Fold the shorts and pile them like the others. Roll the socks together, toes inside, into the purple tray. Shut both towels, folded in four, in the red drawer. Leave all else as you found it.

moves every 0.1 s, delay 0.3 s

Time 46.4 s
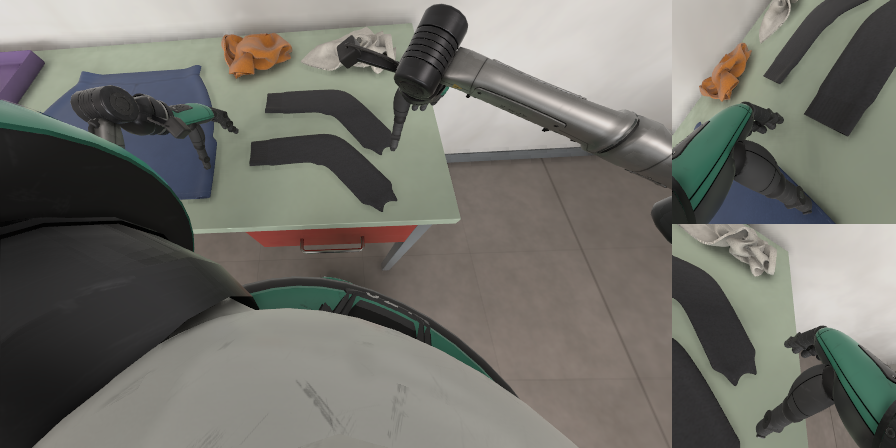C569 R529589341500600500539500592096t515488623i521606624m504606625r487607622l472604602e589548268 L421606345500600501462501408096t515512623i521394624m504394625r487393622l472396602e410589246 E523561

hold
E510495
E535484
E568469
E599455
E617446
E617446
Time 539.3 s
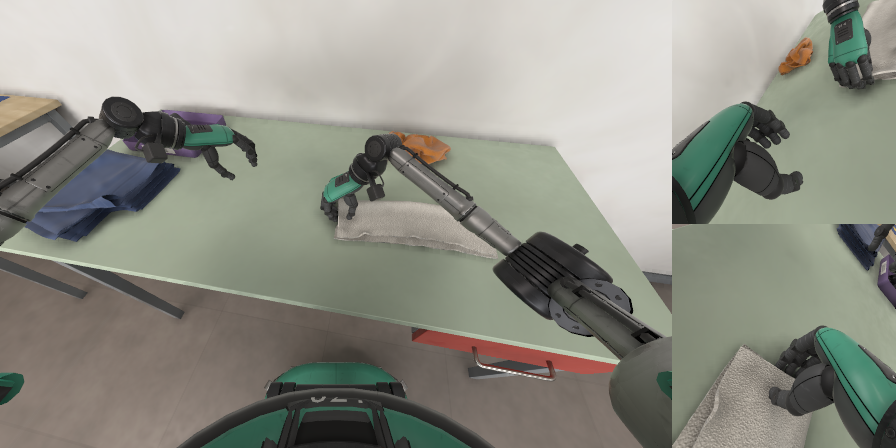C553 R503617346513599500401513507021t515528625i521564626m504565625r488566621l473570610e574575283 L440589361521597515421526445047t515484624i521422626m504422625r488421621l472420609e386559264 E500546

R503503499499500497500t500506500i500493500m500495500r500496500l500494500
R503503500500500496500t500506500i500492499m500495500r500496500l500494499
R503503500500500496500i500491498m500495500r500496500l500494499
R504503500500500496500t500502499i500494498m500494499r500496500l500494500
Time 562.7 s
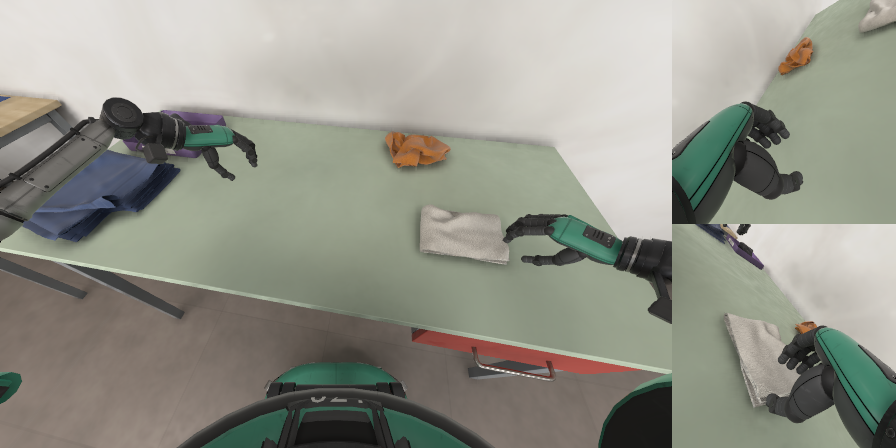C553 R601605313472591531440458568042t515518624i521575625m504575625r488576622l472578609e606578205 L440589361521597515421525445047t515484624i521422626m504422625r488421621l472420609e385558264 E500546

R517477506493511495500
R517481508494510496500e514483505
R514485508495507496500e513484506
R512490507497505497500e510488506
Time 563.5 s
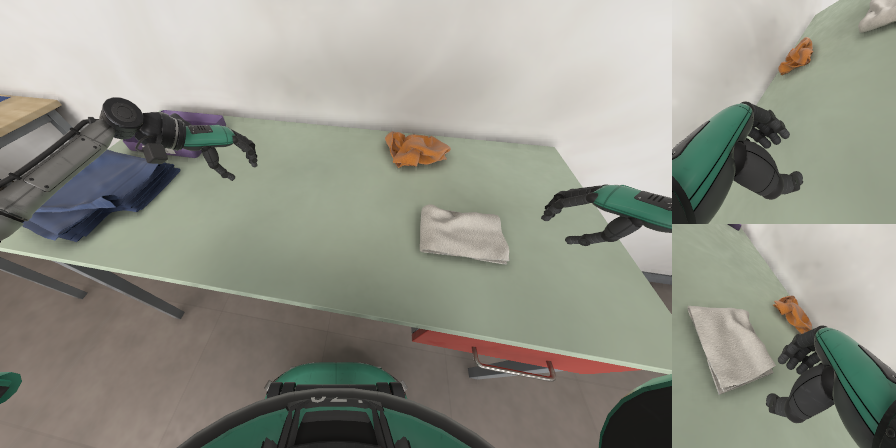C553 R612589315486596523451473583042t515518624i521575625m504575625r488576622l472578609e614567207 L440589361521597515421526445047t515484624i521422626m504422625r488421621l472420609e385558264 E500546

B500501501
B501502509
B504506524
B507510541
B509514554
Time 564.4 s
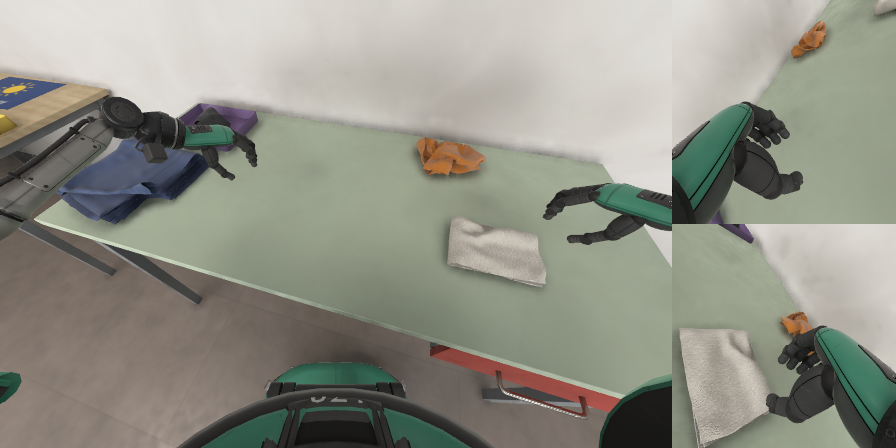C553 R613589316487596523452474584042t515518624i521575625m504575625r488576622l472578609e615567203 L440589361521597515421525445047t515484624i521422626m504422625r488421621l472420609e387558266 E500546

B508513555
B507509541
B504506524
hold
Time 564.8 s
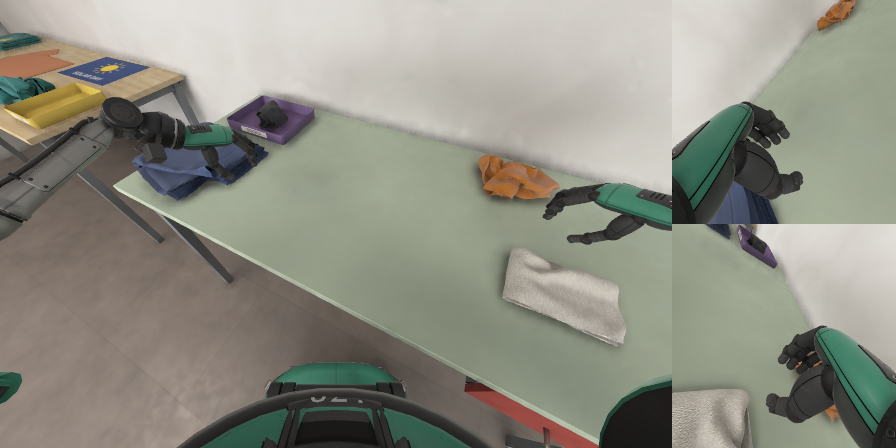C553 R613589316487597523452474584042t515518624i521575625m504575625r488576622l472578609e616567204 L440589361521597515421526445047t515484624i521422626m504422625r488421621l472420609e387558265 E500546

hold
hold
hold
hold
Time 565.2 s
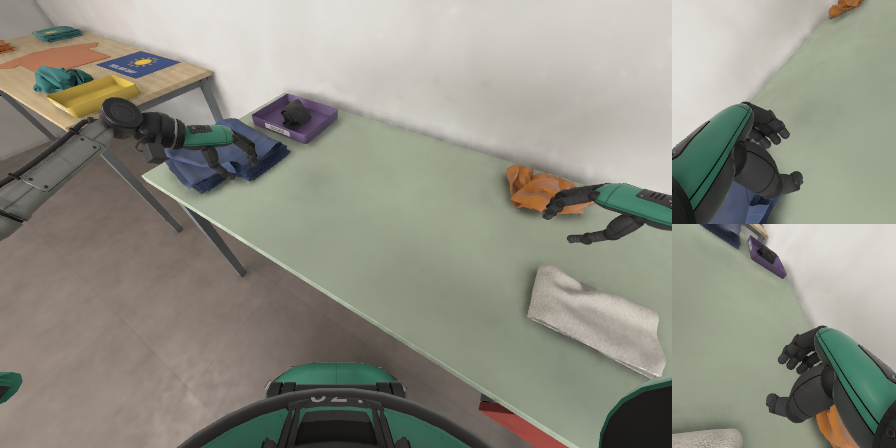C553 R613589316487597522452474584042t515518624i521575625m504575625r488576622l472578609e615567206 L440589361522597515421526445047t515484624i521422626m504422625r488421621l472420609e386558263 E500546

hold
hold
hold
R507498504501501500500t500499500i500501500m500501500r500501500l500501500
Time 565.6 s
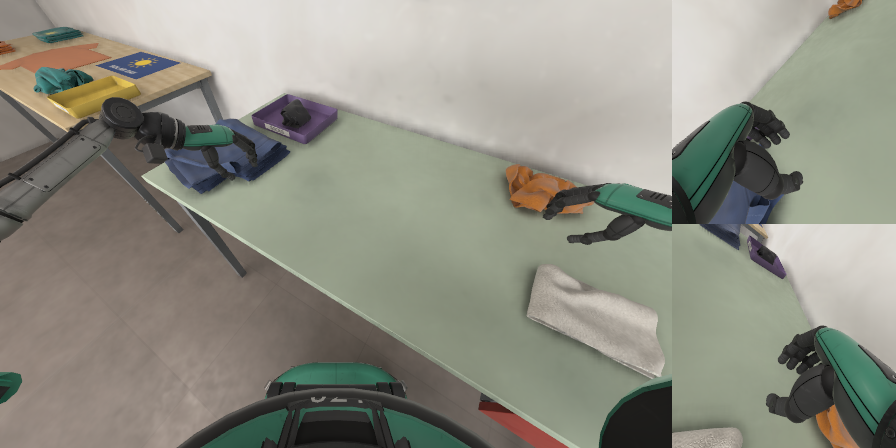C553 R613589316487597523452474584042t515518624i521575625m504575625r488576622l472578609e615567207 L440589361521597515421526445047t515484624i521422626m504422625r488421621l472420609e385558264 E500546

R514496510502503501500
R522495516503505502500
R527495519504506502500
R530496521504507502500
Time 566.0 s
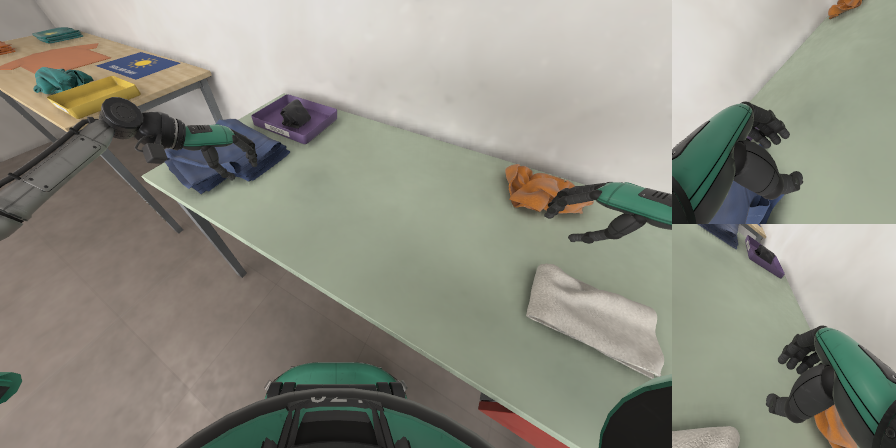C553 R615588317487596524453473584043t515518624i521575625m504576625r488576622l472578609e615567207 L440589361521597515421526445047t515484624i521422626m504422625r488421621l472420609e385558264 E500546

R530497523505508501500
R529499523505508501500
R527501523505508501500e506493516
R526507523504508501500
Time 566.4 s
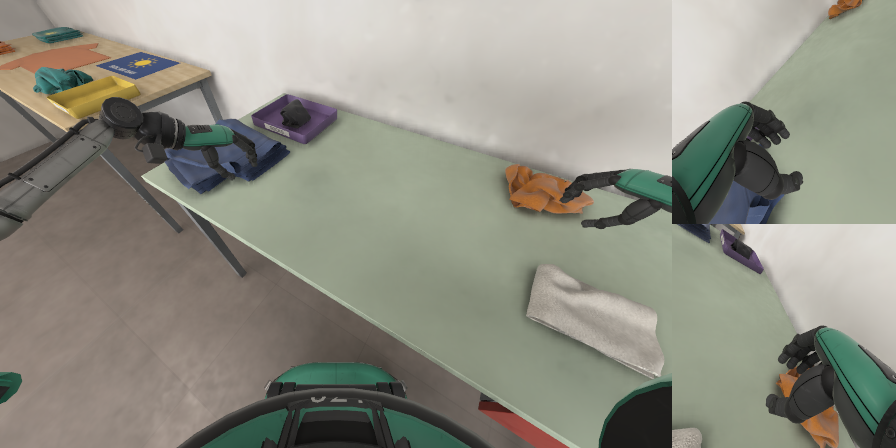C553 R626587325486594530461467586043t515518624i521576625m504576625r488576622l472579609e617566213 L440589361521597515421526445047t515484624i521422626m504422625r488421621l472420609e385558264 E500546

R524514523503507501500
R521519521503506501500
R518521518503506500500
R513519514502505500500
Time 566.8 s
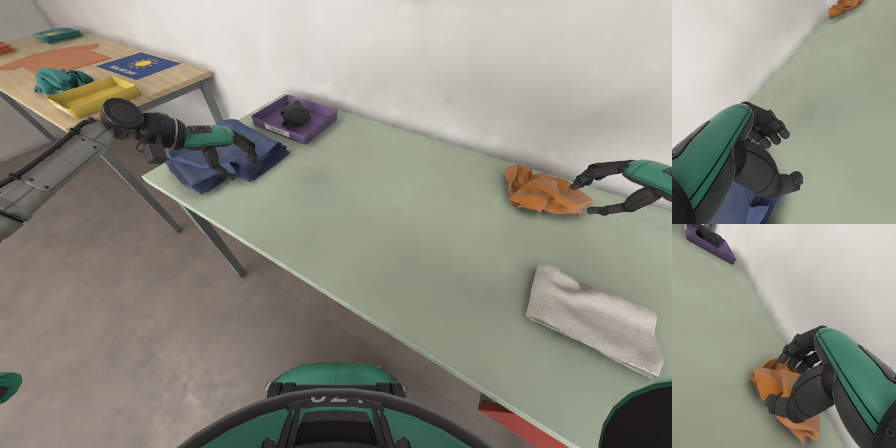C553 R637588335488592537472461588044t515518624i521576625m504576625r488576622l472579609e620563220 L440589361521597515421526445047t515484624i521422626m504422625r488421621l472420609e385558264 E500546

R509515510502504500500
R504508505
hold
hold
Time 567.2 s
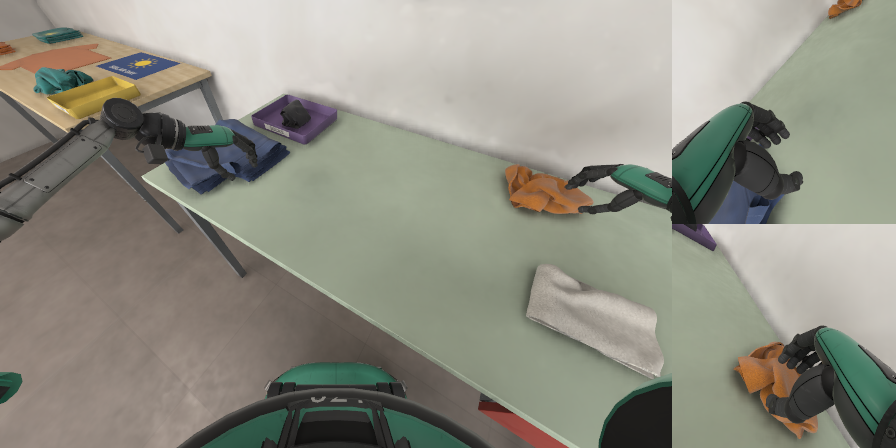C553 R644596342489591540478459588044t515518624i521576625m504576625r488576622l472579609e619564227 L440589361521597515421526445047t515484624i521422626m504422625r488421621l472420609e385558264 E500546

E498500
E481498
E452494
E418489
E395486
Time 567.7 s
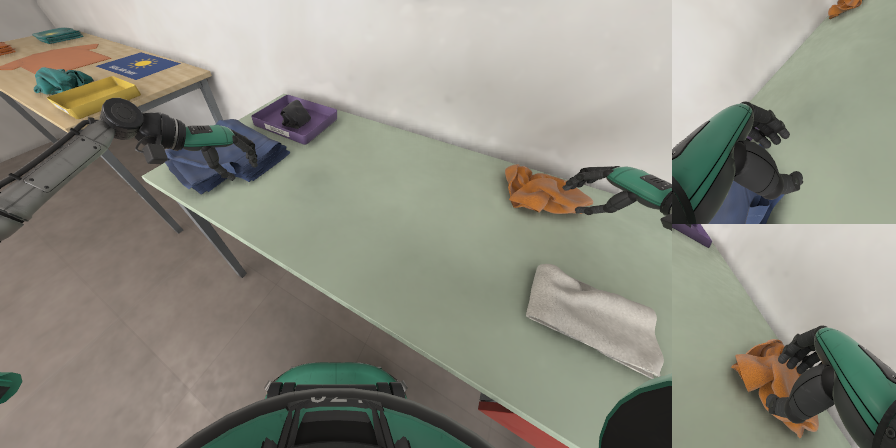C553 R645598343490591541479458588044t515518624i521576625m504576625r488576622l472579609e619565229 L440589361521597515421526445047t515484624i521422626m504422625r488421621l472420609e385558264 E500546

E391486
E407488
E440492
hold
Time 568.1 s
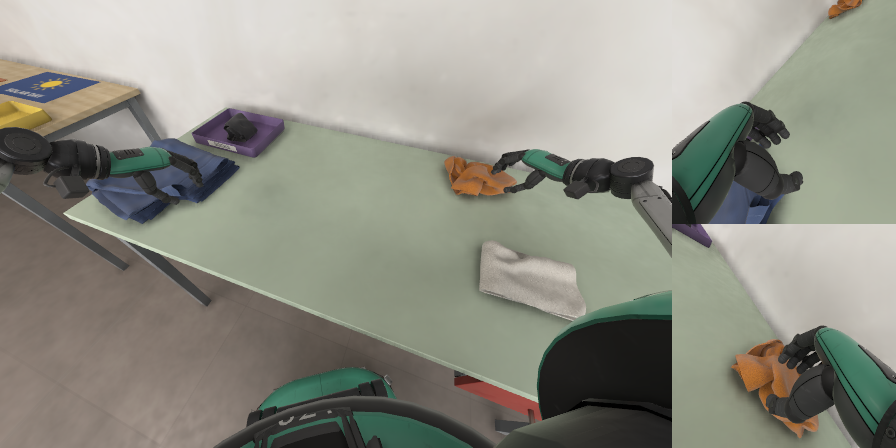C551 R609599377480591537457458580044t515518624i521576625m504576625r488576622l472579609e615566260 L408590341517597520438526426047t515484624i521422626m504422625r488421621l472420609e380559232 E485544

hold
hold
hold
hold
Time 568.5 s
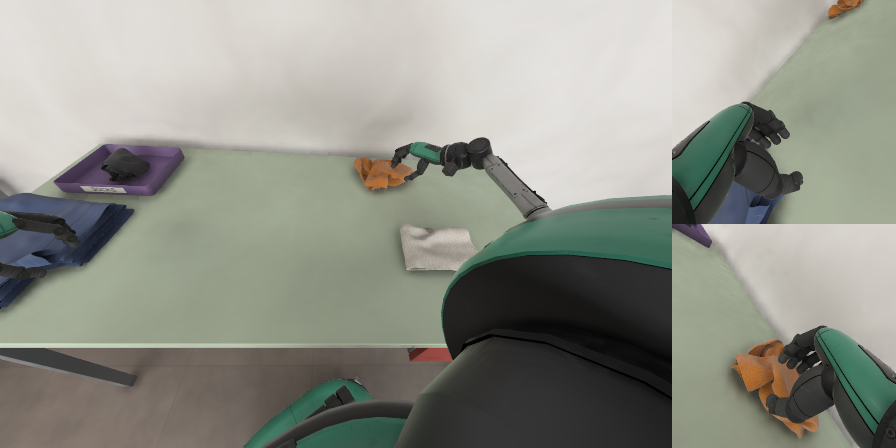C548 R558600404469591529434458562044t515518624i521576625m504576625r488576622l472579609e599568294 L377591306510597524464526410047t515484624i521422626m504422625r488421621l472420609e385560194 E466541

hold
R497500500500503500500r500501500
R493500500500507500500
R489500499501511500500
R486501498501515501500
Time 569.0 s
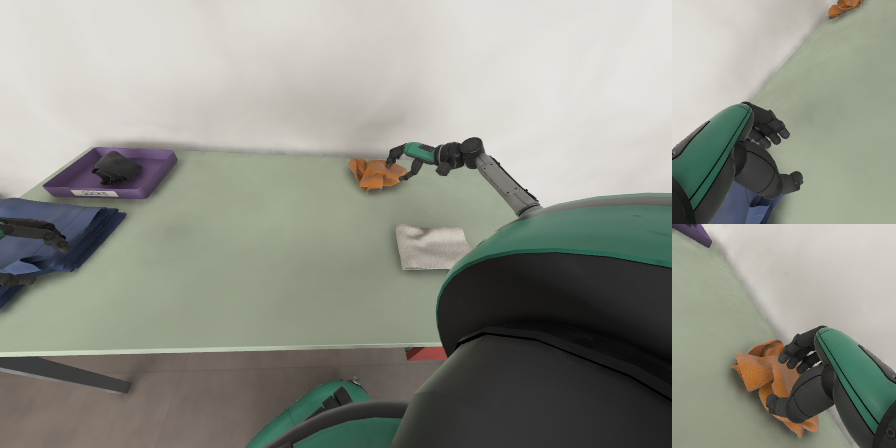C547 R556600404469591529434458562044t515518624i521576625m504576625r488577622l472579609e599568295 L376591305509597524466526410047t515484624i521422626m504422625r488421621l472420609e385560193 E466541

R484501497501517501500
R483501497502517501500
R483501497502516501500e505495497
R483502498502515501500e494517495
